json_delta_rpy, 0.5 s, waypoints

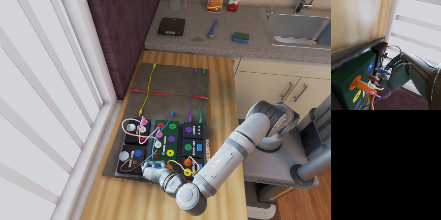R 528 244 984, 12 -83 -54, 99 14 0, 2, tips 15 28 90, 15 47 91, 6 38 53. Base. Camera 448 507 1623, 9 -61 -79, -99 -14 -1

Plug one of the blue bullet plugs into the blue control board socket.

{"arm": {"position": {"x": 1.1, "y": 0.2, "z": -12.7}, "rotation": {"roll": -0.7, "pitch": -2.1, "yaw": 0.0}, "grip": 0.00, "thumb": {"thumb_x": 0.8, "thumb_y": 6.0, "thumb_z": -2.8}, "index": {"index_x": 1.1, "index_y": -5.3, "index_z": -3.0}, "middle": {"middle_x": 0.0, "middle_y": 0.0, "middle_z": -0.1}}, "base": {"forward": 0.3, "left": 0.0, "turn_left": 0.0}}
